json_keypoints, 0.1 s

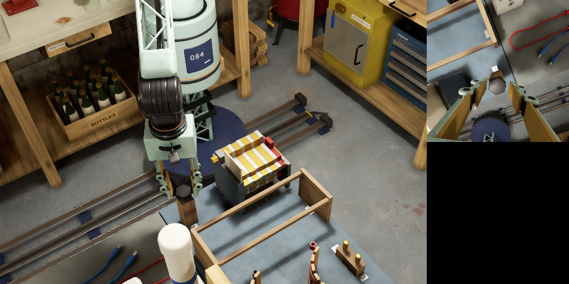R 774 -415 157, 0 1 -100, -50 -87 -1, 58. Base. Camera 1597 -715 1227, -62 31 -72, 52 85 -8
{"arm": {"points": [774.4, -416.2, 276.9, 793.9, -380.6, 157.4, 754.8, -448.6, 156.5]}, "base": [0.0, 0.0, 0.000]}

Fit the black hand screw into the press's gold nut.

{"arm": {"points": [773.3, -413.5, 266.4, 793.7, -379.4, 146.6, 754.8, -447.5, 146.2]}, "base": [0.1, -0.2, 0.000]}
